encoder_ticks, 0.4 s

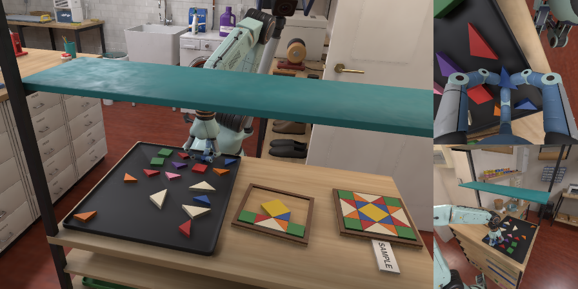R joints 74 -5 120 15 62 -139, 136 -322 12, 1 0 -100, 52 85 0, 19, tips 0 -19 133, 15 8 133, -15 8 133. Torso joints 50. Base. Camera 776 -973 547, -59 66 -47, 73 69 4
2886,1994,3413,2224,2750,464,19,0,-19,133,15,8,133,-15,8,133,50,0,0,2048

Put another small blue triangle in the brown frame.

2892,1983,3382,2219,2791,476,4,0,-14,130,6,4,128,-6,4,128,50,0,0,2048
